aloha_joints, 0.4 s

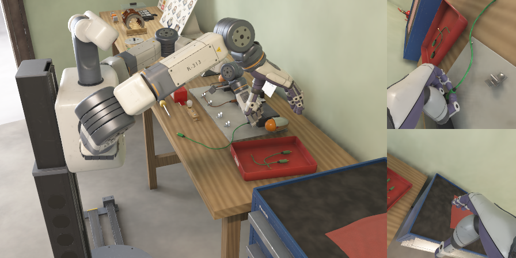R joints -7 129 33 86 119 -76 17, 502 -397 357, 0 0 -100, 100 0 0, 96, tips 15 -12 123, 21 106 124, 4 106 125, -13 107 122, -28 104 102. L joints 102 40 -108 91 109 -41 -49, 626 117 12, 35 8 -93, -9 99 5, 1, tips 19 -34 106, 19 -56 107, 7 -44 64, -10 -43 57, -22 -41 52. Torso joints 596. Base. Camera 167 -1274 839, 14 85 -50, 99 -17 -2
[1.783, 0.697, -1.891, 1.580, 1.899, -0.718, -0.854, 0.01, 0.019, -0.034, 0.106, 0.019, -0.056, 0.107, 0.007, -0.044, 0.064, -0.010, -0.043, 0.057, -0.022, -0.041, 0.052, -0.124, 2.243, 0.573, 1.495, 2.074, -1.322, 0.290, 1.00, 0.015, -0.012, 0.123, 0.021, 0.106, 0.124, 0.004, 0.106, 0.125, -0.013, 0.107, 0.122, -0.028, 0.104, 0.102, 0.596, 0.000, 0.000, 0.000]

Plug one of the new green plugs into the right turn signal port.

[1.721, 0.684, -1.814, 1.484, 2.001, -0.802, -1.074, 0.00, 0.021, -0.060, 0.089, 0.024, -0.033, 0.089, 0.007, -0.045, 0.063, -0.010, -0.043, 0.056, -0.021, -0.041, 0.051, -0.131, 2.248, 0.574, 1.491, 2.076, -1.320, 0.289, 1.00, 0.015, -0.012, 0.123, 0.021, 0.106, 0.124, 0.004, 0.106, 0.125, -0.013, 0.107, 0.122, -0.028, 0.104, 0.102, 0.596, 0.000, 0.000, 0.000]
